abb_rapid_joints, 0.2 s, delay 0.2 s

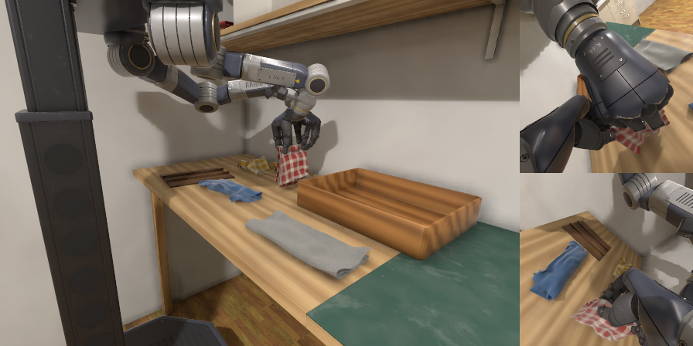R joints -53 87 99 89 -58 -105 -127, 453 -33 909, 0 0 -100, -5 100 0, 1, tips 15 34 125, 21 50 125, 4 50 125, -13 47 122, -27 49 109. L joints 13 70 -68 62 88 -72 -47, 546 -36 910, 0 0 -100, -5 100 0, 0, tips 15 -36 126, 21 -51 126, 3 -50 127, -13 -47 122, -28 -49 109. Torso joints 555. Base. Camera -116 -705 1070, 56 78 -27, 81 -58 1
T_ROB_R: MoveAbsJ [-53.5,87.1,99.0,89.0,-58.0,-104.5,-127.3], vmax, fine, tool0;
T_ROB_R: g_MoveTo 0.9;
T_ROB_R: Set_thumb [14.7,33.7,125.0];
T_ROB_R: Set_index [21.1,49.7,125.4];
T_ROB_R: Set_middle [4.1,49.5,125.4];
T_ROB_R: Set_ring [-12.6,47.2,121.9];
T_ROB_R: Set_little [-27.3,49.1,109.5];
T_ROB_L: MoveAbsJ [13.0,69.9,-68.1,61.9,88.0,-72.1,-46.9], vmax, fine, tool0;
T_ROB_L: g_MoveTo 0.0;
T_ROB_L: Set_thumb [15.3,-35.8,125.9];
T_ROB_L: Set_index [20.7,-50.8,125.6];
T_ROB_L: Set_middle [3.4,-50.1,126.9];
T_ROB_L: Set_ring [-12.6,-46.8,121.9];
T_ROB_L: Set_little [-27.8,-49.3,109.4];
Set_torso [554.6];
Set_base [0.0,0.0,0.0];

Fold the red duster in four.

T_ROB_R: MoveAbsJ [-46.9,90.8,101.6,90.3,-65.0,-105.4,-135.0], vmax, fine, tool0;
T_ROB_R: g_MoveTo 0.0;
T_ROB_R: Set_thumb [16.5,49.1,120.3];
T_ROB_R: Set_index [20.1,40.5,121.7];
T_ROB_R: Set_middle [4.5,44.8,123.0];
T_ROB_R: Set_ring [-12.6,47.3,121.8];
T_ROB_R: Set_little [-27.3,49.0,109.5];
T_ROB_L: MoveAbsJ [5.8,71.9,-67.7,57.4,87.5,-70.0,-44.2], vmax, fine, tool0;
T_ROB_L: Set_thumb [16.2,-56.4,118.9];
T_ROB_L: Set_index [20.0,-42.8,122.7];
T_ROB_L: Set_middle [3.9,-43.2,123.5];
T_ROB_L: Set_little [-27.7,-50.2,109.4];
Set_torso [551.2];
